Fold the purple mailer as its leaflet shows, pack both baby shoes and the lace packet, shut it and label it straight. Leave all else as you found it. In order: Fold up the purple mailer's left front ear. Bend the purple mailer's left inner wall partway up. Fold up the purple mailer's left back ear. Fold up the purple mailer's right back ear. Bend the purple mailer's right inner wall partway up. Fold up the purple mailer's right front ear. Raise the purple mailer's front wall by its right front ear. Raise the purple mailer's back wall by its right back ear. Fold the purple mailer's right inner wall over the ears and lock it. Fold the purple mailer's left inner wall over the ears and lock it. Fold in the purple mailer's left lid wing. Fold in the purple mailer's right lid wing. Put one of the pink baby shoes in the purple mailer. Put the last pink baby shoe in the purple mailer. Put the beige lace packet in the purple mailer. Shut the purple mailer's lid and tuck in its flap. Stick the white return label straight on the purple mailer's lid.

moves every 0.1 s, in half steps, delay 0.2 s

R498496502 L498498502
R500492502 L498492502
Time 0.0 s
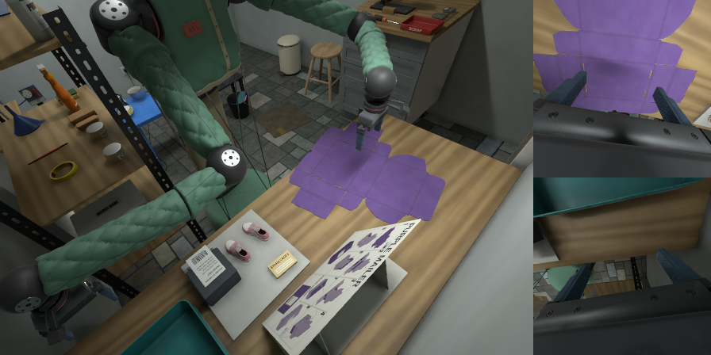C550 R366676292500600500432500427110e452637381 L569671427500600500431500427110e583626552

R500480502e502484502 L498480502e498486488
R498464502e502466502 L500462502e498468488
R498448502e502454502 L500448502e498458488
R499442504e502454500 L498444502e500456488
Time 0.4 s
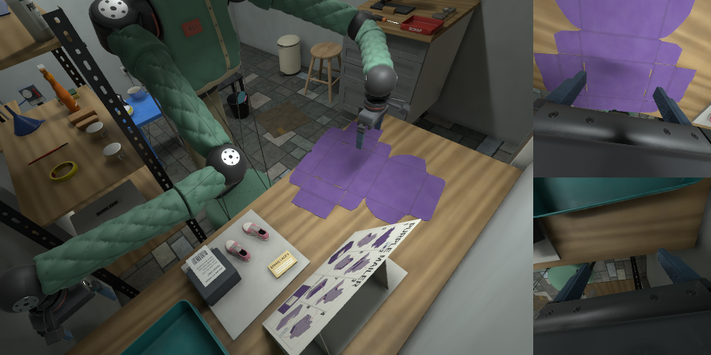C550 R366673292500600500432500427110e452633381 L569668427500600500431500427110e583623552

R499448504e502458502 L498450502e500460488
R498456502e500460502 L498456502e498462488
R500456500e500458502 L498456502e498462488
R500454502e502456502 L500454502e498460488
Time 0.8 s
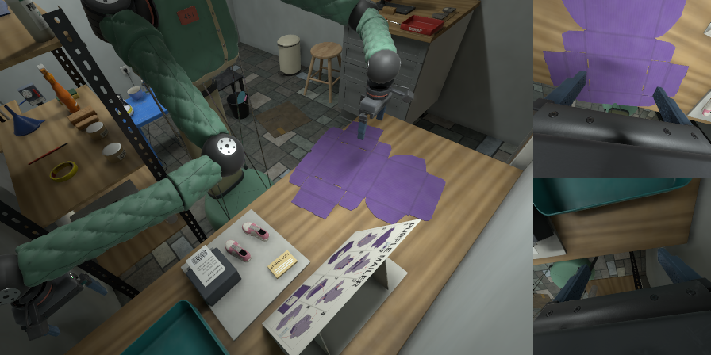C550 R366662293500600500432500427110e453624381 L568657427500600500431500427110e583614552

R498458502e500460502 L500458502e498462488
R498468502e501464504 L498470502e496466489
L498486502
L498496502
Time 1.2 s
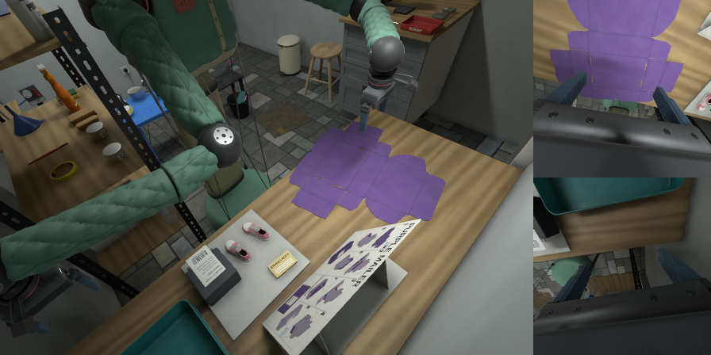C550 R366654292500600500432500427110e452615381 L569649427500600500431500427110e583605552

hold
hold
hold
hold
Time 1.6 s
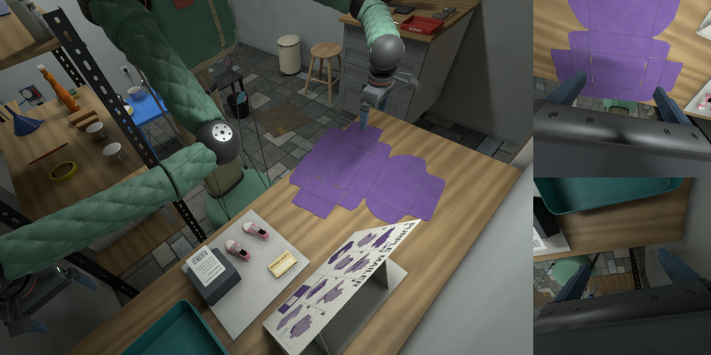C550 R366654292500600500432500427110e452615381 L569649427500600500431500427110e583604552

B500503499
B501509497
B502515494
B502520492
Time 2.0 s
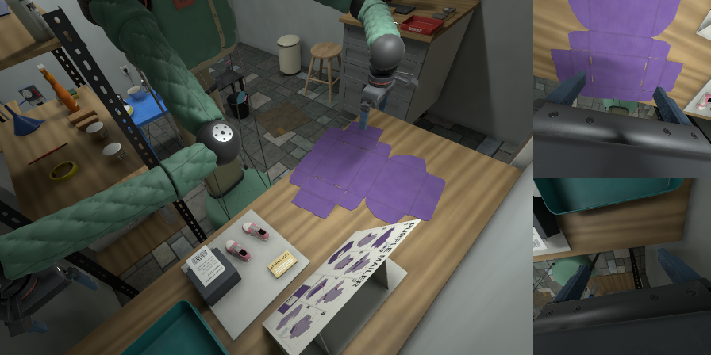C550 R366655293500600500431501427110e453615382 L569649427500600500431500428110e584604553

B502526490
B503531489
B504537487
B504543484
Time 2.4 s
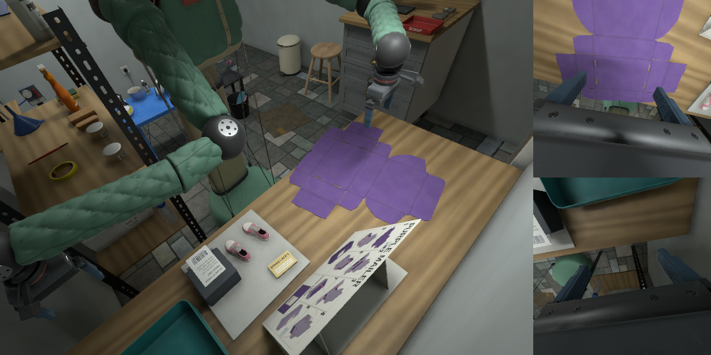C550 R368654302500600500429500429110e457615388 L575649430500600500429500430110e593604555

B505547482
B505550481
B506553481
B506558479
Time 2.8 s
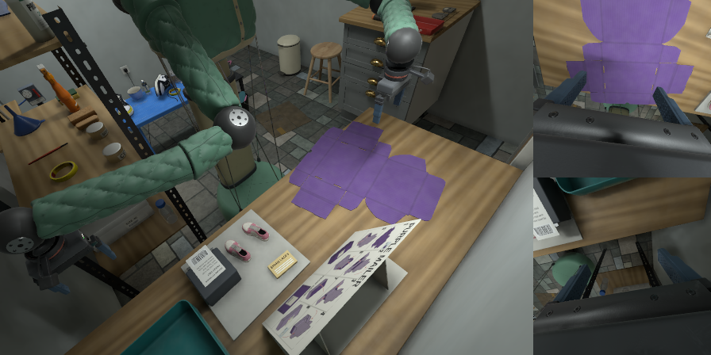C550 R371654316500600500426500433110e465615398 L584649434500600500426500433110e608604558

B506559478
B507562477
B507564476
B507566475
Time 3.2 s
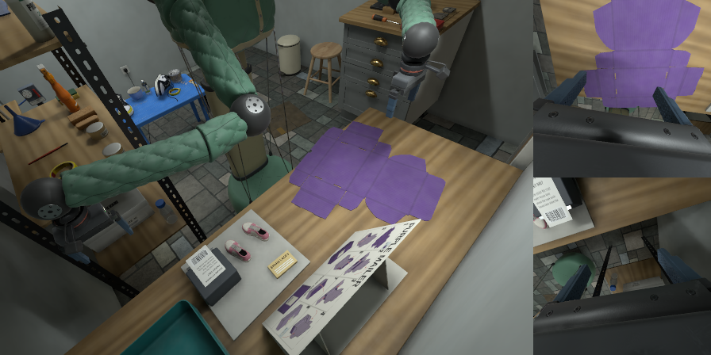C550 R377654335500600500422500438110e476615410 L597649438500600500421500438110e629604561

B507564476
B507564477
B507564476
B507563476
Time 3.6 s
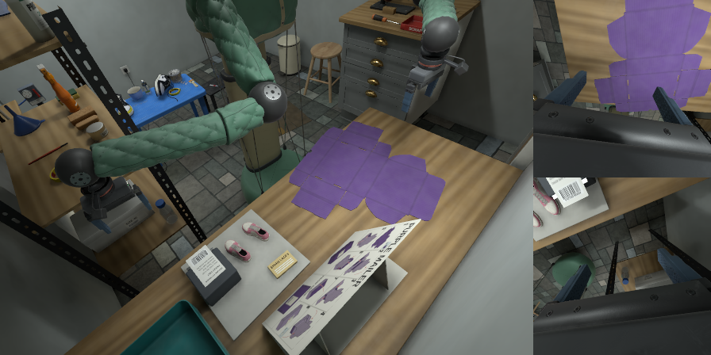C550 R385654355500600500417500444110e488615423 L612649442500600500417500444110e653604562

B507561477
R498498502 B506560478
B506558479
B506553481
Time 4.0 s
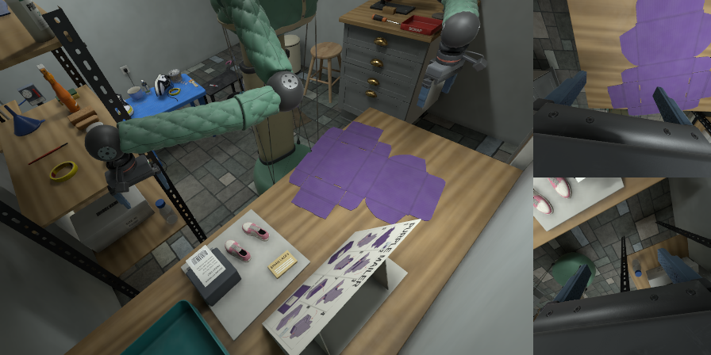C550 R393654374500600500414500449110e501615434 L626649445500600500414500450110e675604562

B505550482
B505546483
B504542484
B504536486
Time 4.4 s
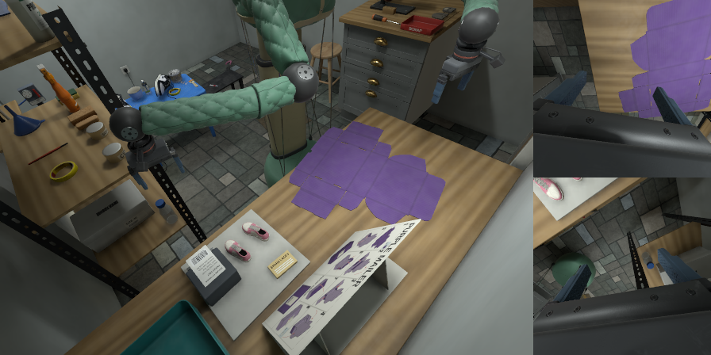C550 R402654388500600500411500454110e512615443 L638649447500600500411500455110e693604561

B503530489
B502525491
B502519493
B502513495
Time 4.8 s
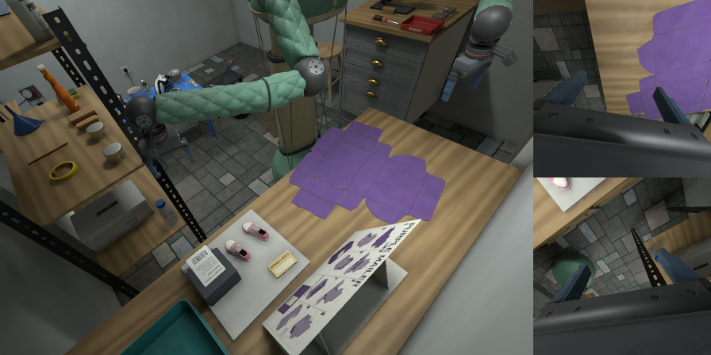C550 R407654398500600500410500457110e520615448 L645649448500600500409500458110e704604559

B501508497
hold
hold
hold
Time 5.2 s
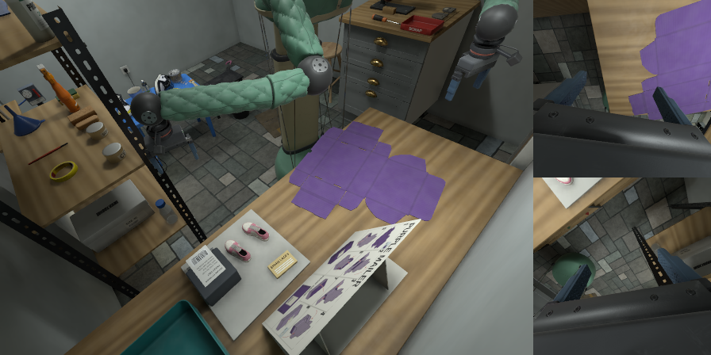C550 R409654400500600500409500458110e522615449 L647649448500600500409500459110e707604559

hold
R498496502
R496494503498500502500
R493494503497502505500e499512506
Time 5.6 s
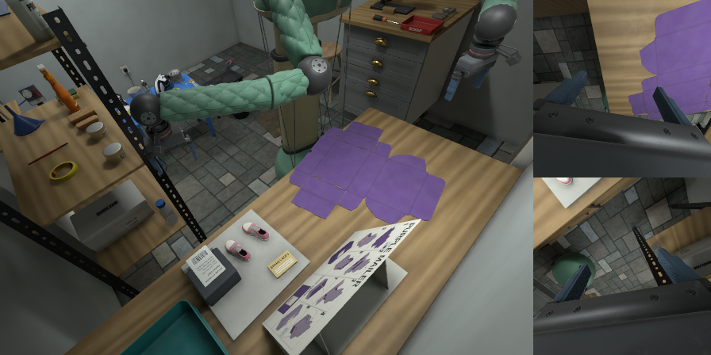C550 R408654400500600500409500458110e522615449 L647649448500600500409500459110e707604559

R489492504497502507500e496520511
R482492503495502507500e492524514
R478490502494502509500e492524514
R476488503494502511500e491530516
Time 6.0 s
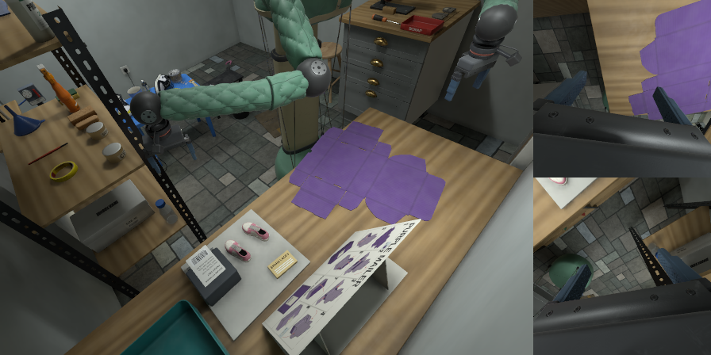C550 R406653400496600498409496459110e521618451 L647649448500600500409500459110e707604559

R476484501494502513500e490534520
R476484501492504514500e486538523
R473482499491504514500e485542525
R473480499489502516500e483544528
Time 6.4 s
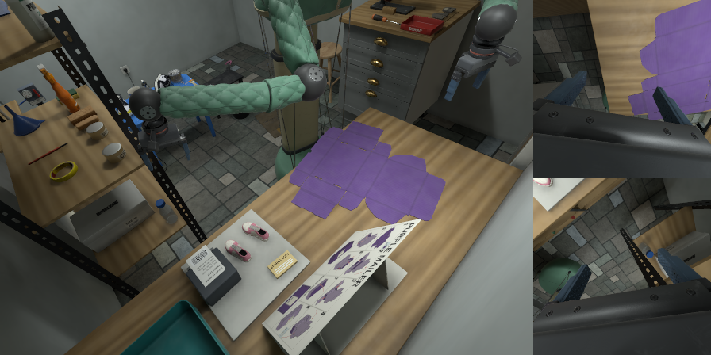C550 R400651400487599494409485462110e518625455 L647649448500600500409500459110e707604559

R473474497487502519500e482546532
R475472495485502519500e479550537
R476470492485500519500e475552540
R480466490483500520500e471552540
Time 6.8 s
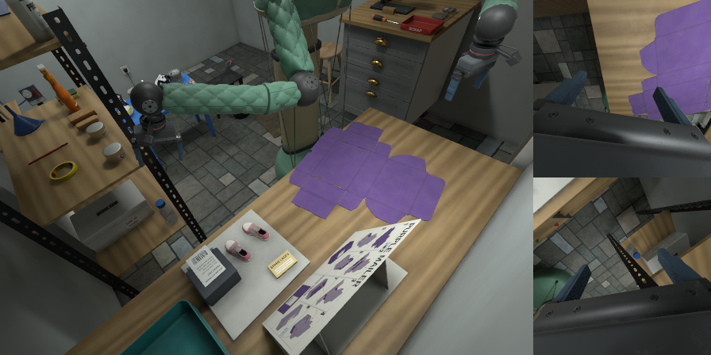C550 R395646399474596486411471465110e514635462 L647649448500600500409500459110e707604559

R485462487483502518500e468552543
R491458483481502518500e463554548
R496456480479500518500e461552548
R502452477477500517500e455552552
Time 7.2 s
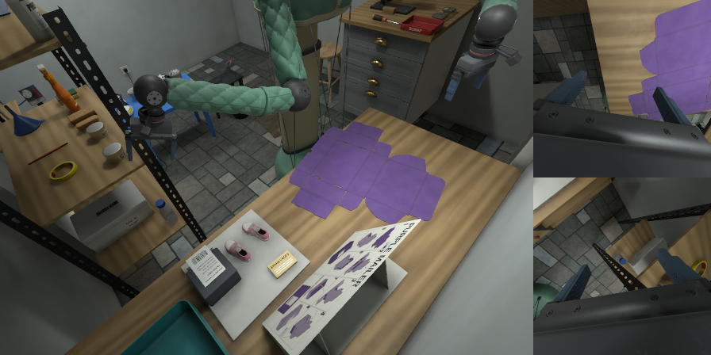C550 R392639395461589475416455470110e506646471 L647649448500600500409500459110e707604559

R511448473474498515500e450552555
R523450471472498514500e448548557
R533452469472496512500e444546558
R544456467471494510500e440544559
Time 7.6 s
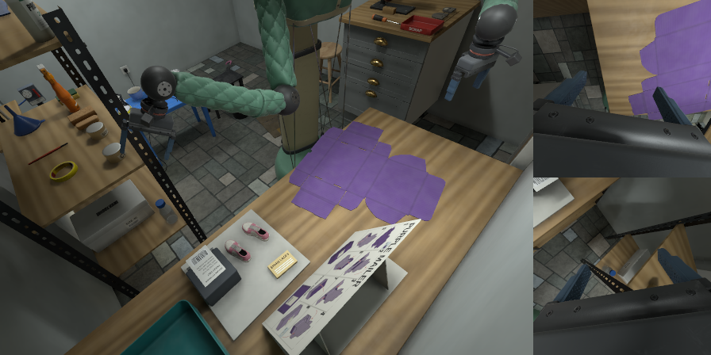C550 R395628388450576459423439481110e495657483 L647649448500600500409500459110e707604559

R559462468473492505500e437540561
R572472470474488503500e437536561
R584480473475486499500e433532564
R595492477477484496500e433530564
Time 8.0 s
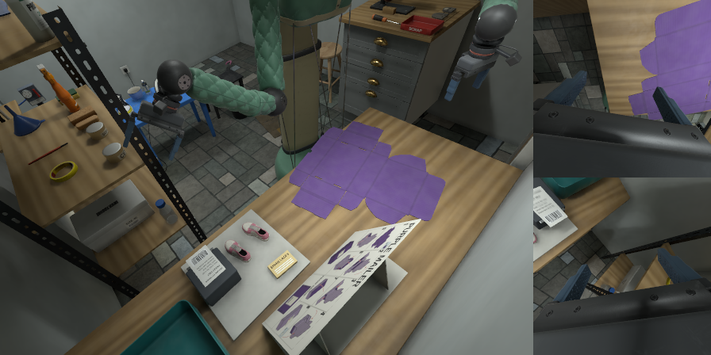C550 R408621381450564442427433488110e482666496 L647649448500600500409500459110e707604559

R601502484480482494500e435524562
R611516493484480489500e435520562
R616526500487480486500e435514562
R622538509491480483500e433510562
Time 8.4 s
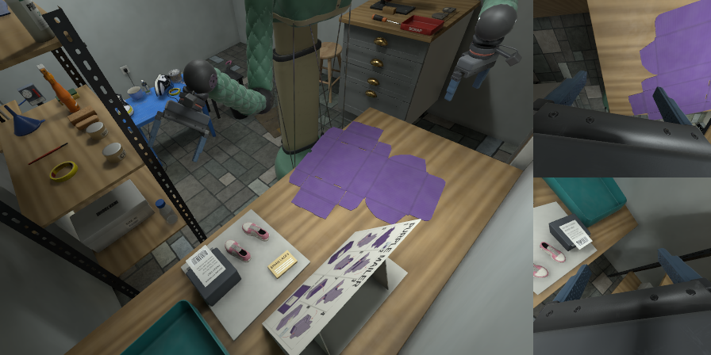C550 R427623378460559430425435488110e468672511 L647649448500600500409500459110e707604559

R624546519494480481500e434508560
R624556529498480478500e436504557
R622562539502480477500e437502555
R617566548504480477500e441498552
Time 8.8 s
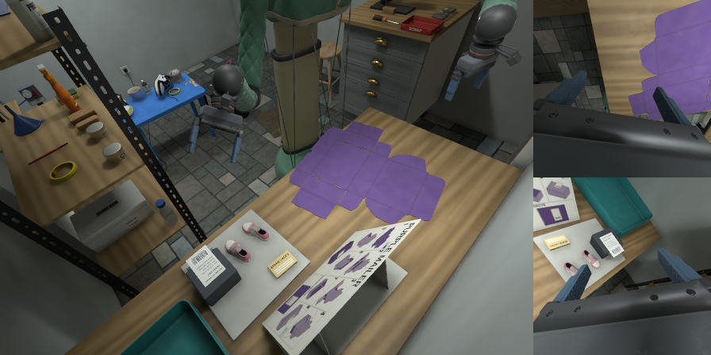C550 R453633381478559423419444481110e454674525 L647649448500600500409500459110e707604559

R611570558508482476500e444496550
R609574566512484477500e446492547
R599572570512486477500e449490541
R593570578514486477500e452488538
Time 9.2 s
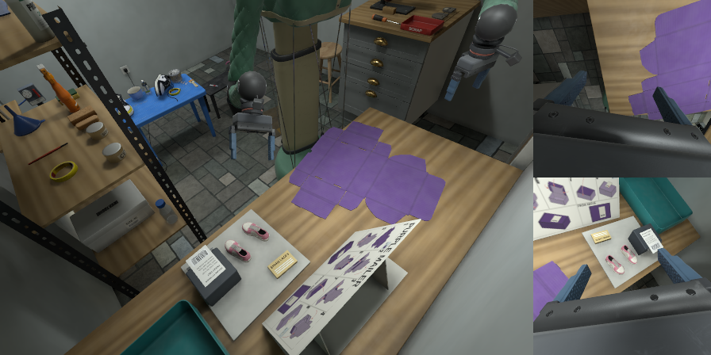C550 R480650393499566425414461467110e441673538 L647649448500600500409500459110e707604559

R584570584516488478500e454488535
R575564583519490480500e459486530
R567560583519492482500e465486527
R558554576517492484500e470488522
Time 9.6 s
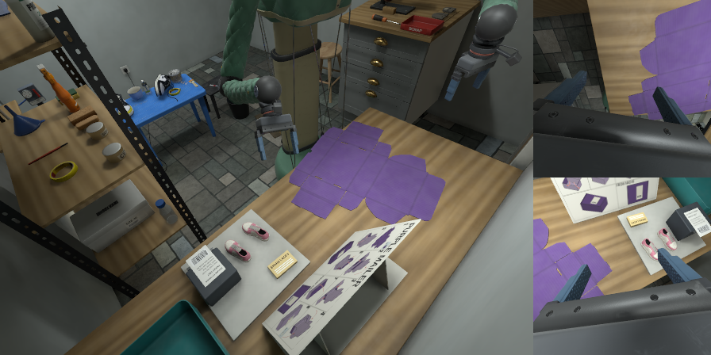C550 R496664408514572432412477458110e431671548 L647649448500600500409500459110e707605559

R551550576517494484500e471488520
R542540569516496487500e474490515
R535534563514496489500e480490512
R529528553512496489500e485492507
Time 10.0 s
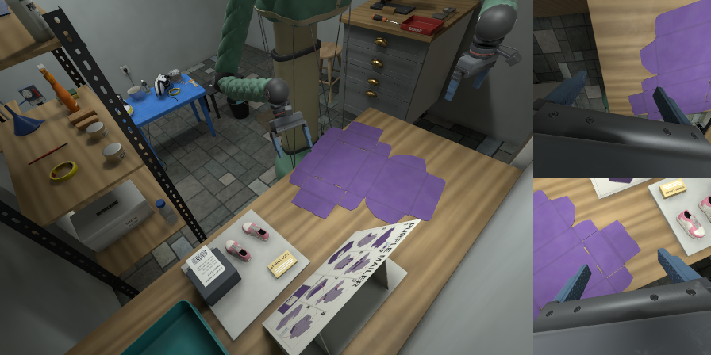C550 R507675424524578442412492452110e424668555 L647649448500600500409500459110e707604559

R523522544511498492500e489494504
R517516533509498494500e492496500
R511510524e497498496
R505504513e501500494
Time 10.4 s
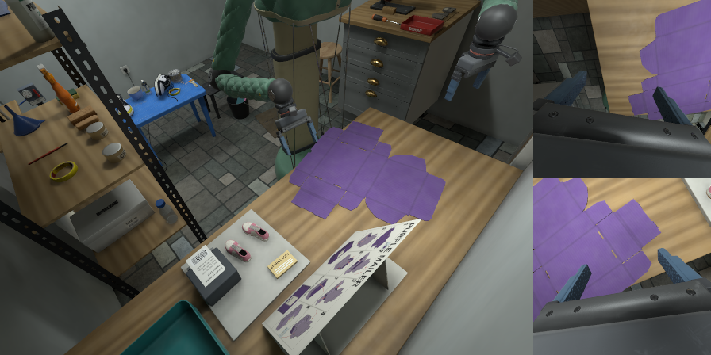C550 R513680433530581449413501450110e421666559 L647649448500600500409500459110e707604559

R501500506502500500500e502502491
hold
hold
hold
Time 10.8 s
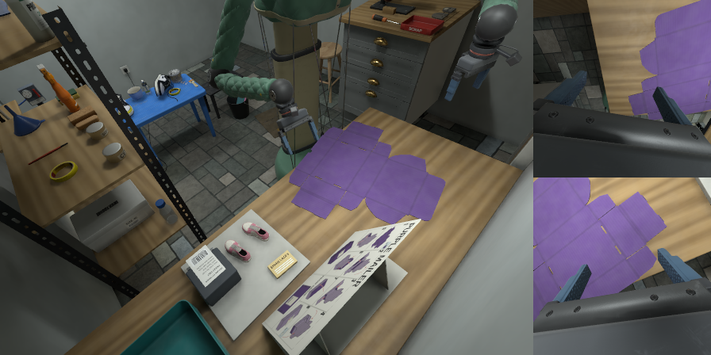C550 R513681435531581450413502450110e420666559 L647649448500600500409500459110e707604558

hold
R500496502
R501494504
R499494504
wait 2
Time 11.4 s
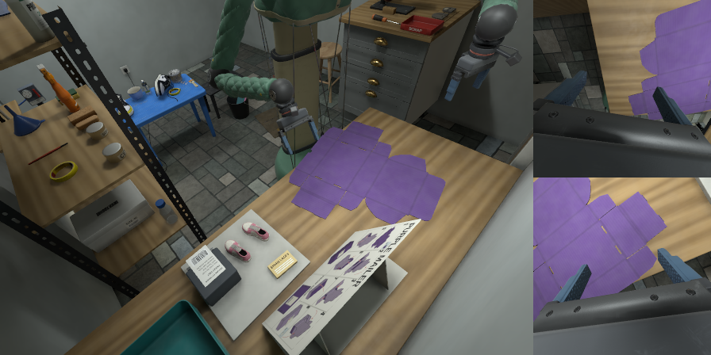C550 R513681435530581450413502450110e420666559 L647649448500600500409500459110e707604559

R501498504500494502490 L464510523497494496460
R501498504503488504500 L429522542493488495460
R499498504505486503500 L408530553491488494460
R499498504505486503500 L410528552491486494460
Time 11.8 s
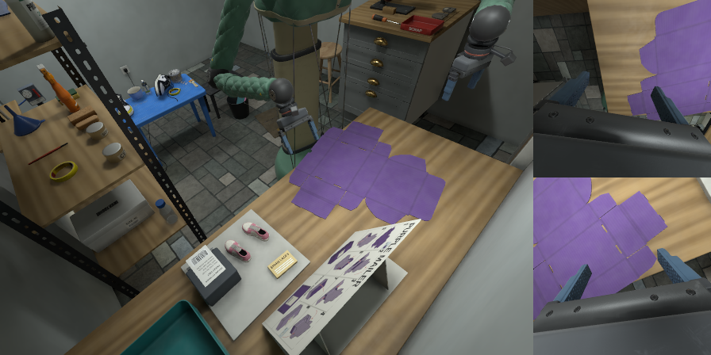C550 R513681435531582452415501447100e418665557 L640652452502600498411501455081e706607560

R499498504503486506500 L411528554493486493467
R501498504503486506500 L414526551493486493500
R503498504505486505500 L414528551493488493500e469538490
R503498504505486505500 L413530554493488493500e467540488
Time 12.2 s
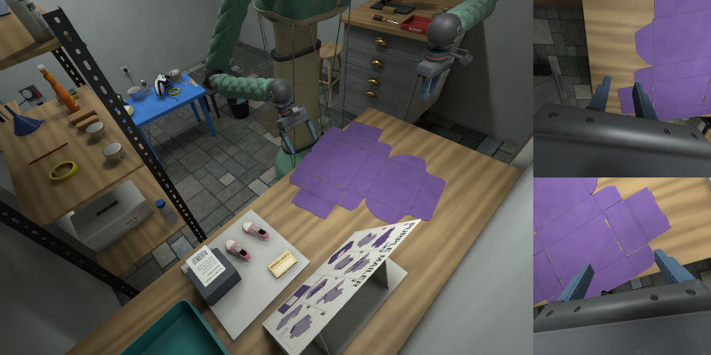C550 R513681436533584458421500438100e413662552 L621658463508599492416502446036e701616560

R501498504505486505500 L413528554491486494500e463544487
R499498506505486505500 L414528551491486494500e457548486
R501496506503486506500 L415528553493486493500e452548485
R501496506503486504500 L415528553493486493500e448550484
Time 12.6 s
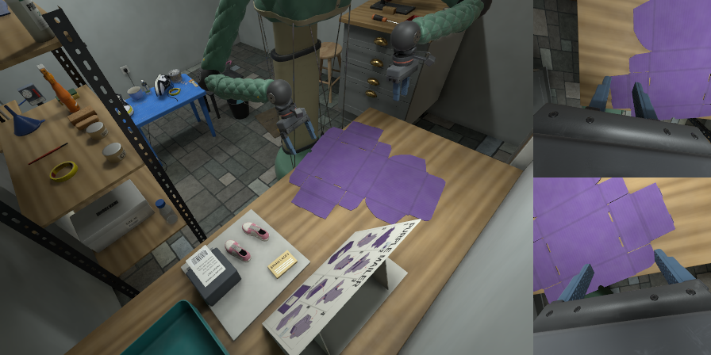C550 R513681436534587465428500431100e410659546 L603665474513598487422502438036e693625558

R501498504505486503500 L415528553493486493500e444552484
R501496504505486505500 L417528553493488493500e440552485
R503496504505486505500 L415528553491488494500e436552484
R501498506503486506500 L415528553491486494500e432552487
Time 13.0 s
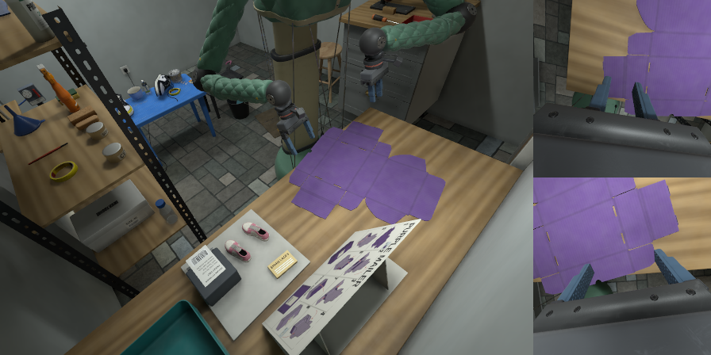C550 R513681436535589471435500424100e407656540 L585671485520596483428503430036e681636556

L415526553493486493500e428552486
L415526553493486495500e424550488
L413528554493486493500e430536473
L422524548493488493500e449496437
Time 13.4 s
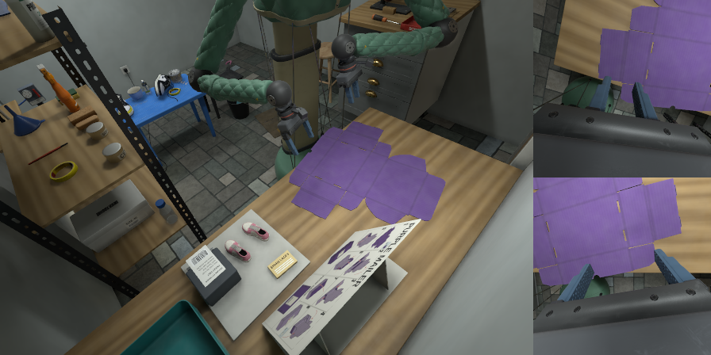C550 R513681437534590474440500420100e405654537 L566677496526594480436501423036e666648553

L451514532e476480441
L486504511498498500500e495486473
hold
R503496504
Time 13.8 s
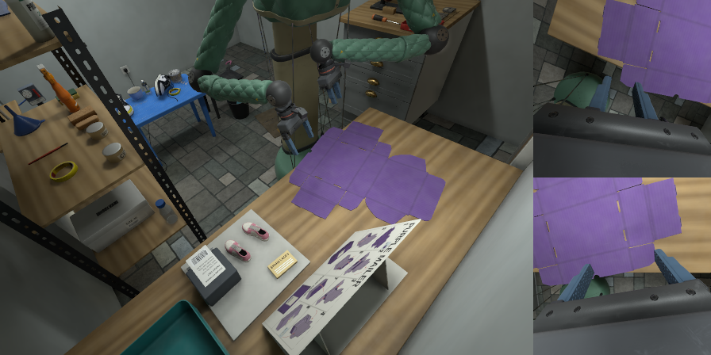C550 R513681437534590474440500420100e406654537 L555681502531593478441500420036e659647545

hold
hold
L499496504
Le500494492
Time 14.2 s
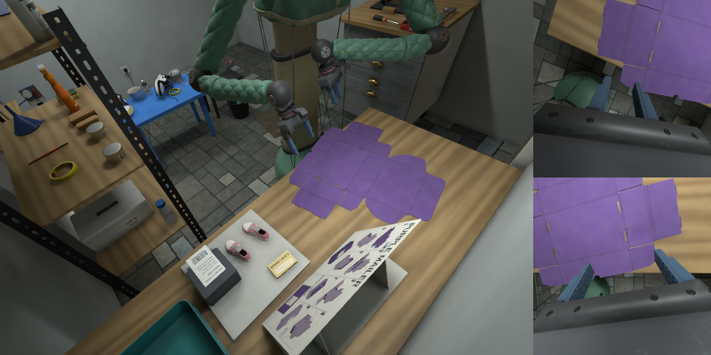C550 R514681437534590474440500420100e405654537 L556681502530593478441500420036e660647545

L501496504
hold
hold
hold
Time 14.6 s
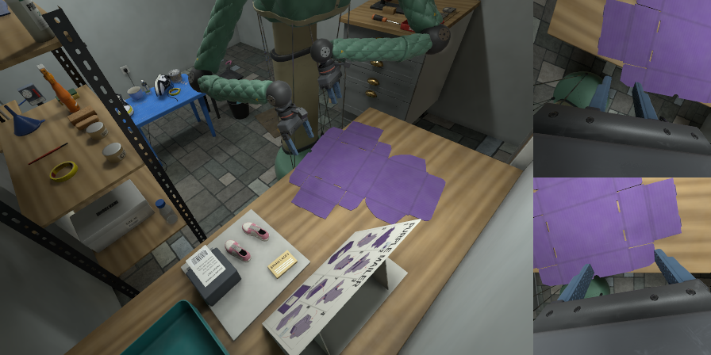C550 R513681437534590474440500420100e406654537 L555681502530593478441500420036e660646544

R532526496503498504500 L503538495502500510500
R561556488505498507500 L508580486503500518500e526508540
R576570483508500511500 L513600481505500524500e532508547
R574568483508500511500 L510596480505502524500e525508544
R573568486506500511500 L508600480505502524500e519512545
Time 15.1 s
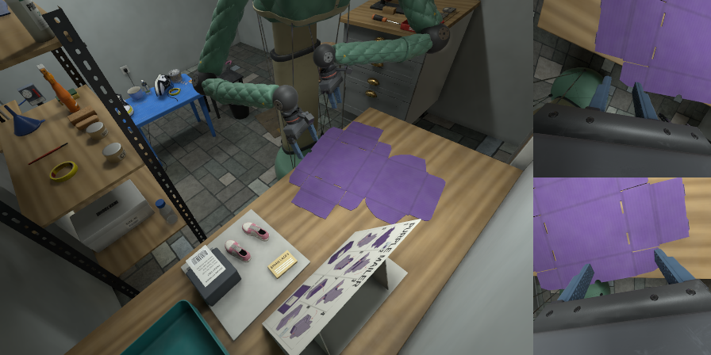C550 R521689435531592477441500419100e416660531 L556692500522595480441497420036e664648551

R571568486506500509500 L507592482505502524500e516510540
R571568486506500509500 L504556491503500516500
R565560487506498509500
R541536492
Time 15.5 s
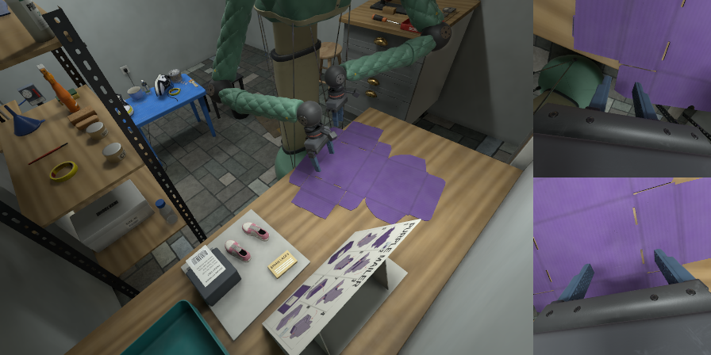C550 R539707430523596483441500419100e432666524 L558712496506599484441490420036e668650559

R516512499502500502500 L500498502
hold
hold
hold
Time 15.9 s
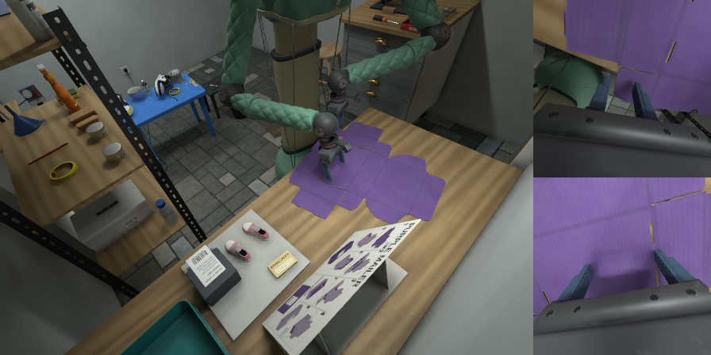C550 R544712429521597486441501419100e438668521 L558712496505599484441490420036e668650559

hold
hold
L502498500
R500496502
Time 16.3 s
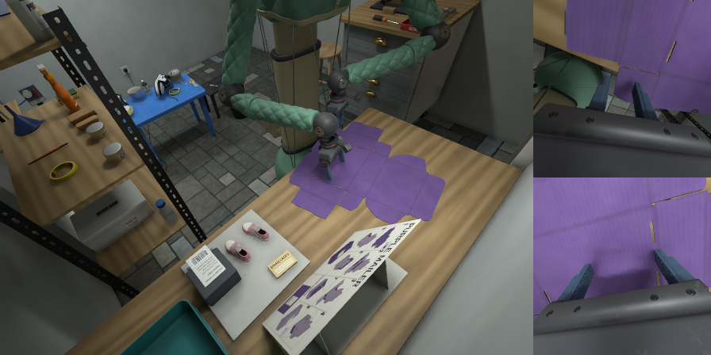C550 R544712429521597486441501419100e439668521 L558712496505599484441490420036e668650559

hold
hold
hold
R500510502498500500500
R500524502
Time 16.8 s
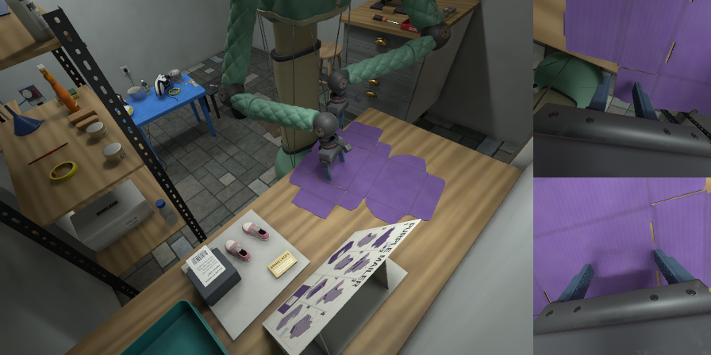C550 R544712429521597486441501419100e438668521 L558712496505599484441490420036e668650559

R500532502
R500530502 L500500502498500500500
R500522502 L498512502
L500524500
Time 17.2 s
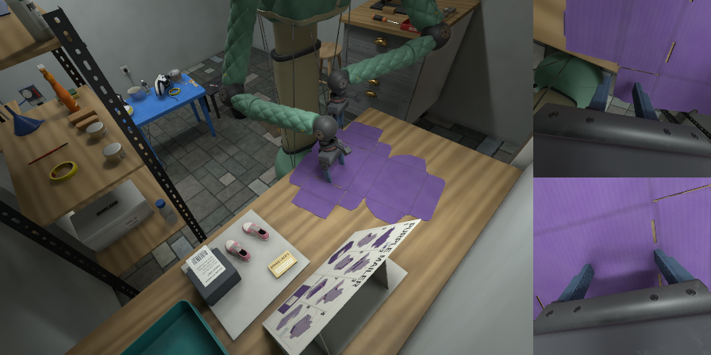C550 R544716429521596484441500419100e439668522 L558713496505598483441489420036e668650559

L499520494
L497510493
L492500491
R500522502500500500500 L490498490
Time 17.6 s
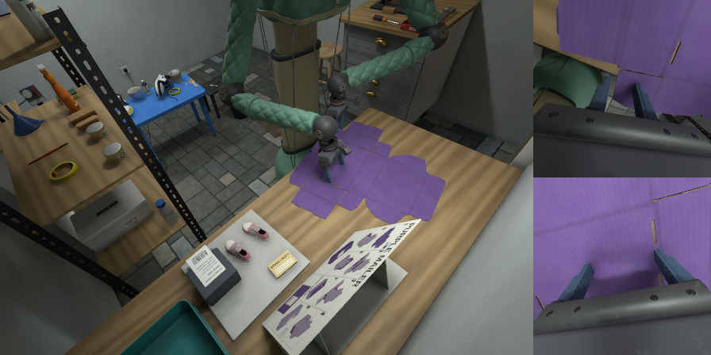C550 R544716429521597484441500419100e439668522 L557716495505598483441489420035e666651560

L492496489
L495492495
L495484495e502492487
L495476495
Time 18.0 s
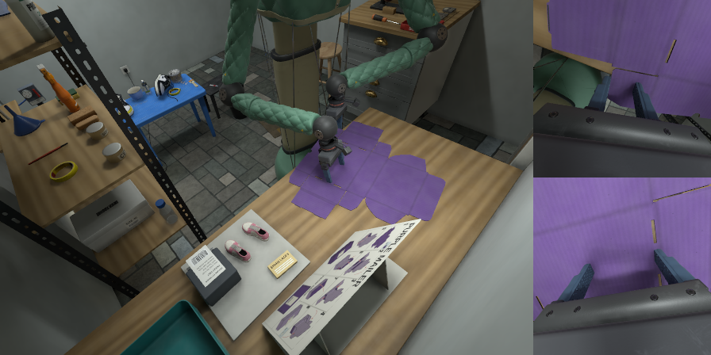C550 R544716429521597484441500419100e439668522 L556716494506598483441490420038e665651558

L495470493
L492464489
L489458484
L486456478
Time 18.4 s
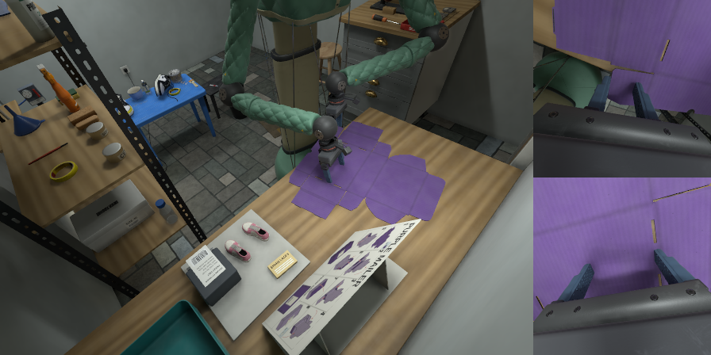C550 R544716429521597484441500419099e439668521 L556711493506599484441490420038e665650556

L481460473e490490469
L477464468
L472474461
L469486457
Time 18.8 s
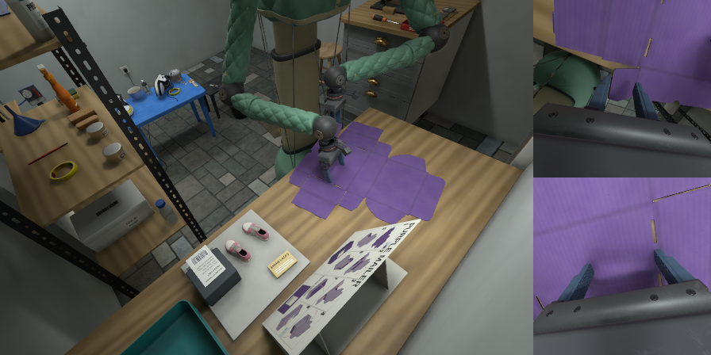C550 R544716429521597484441500419099e439668521 L552703488506598484441490420036e662648550

L464496450e464498460
L463506448e459498459
L464516452e459502465
L467524457e460504473
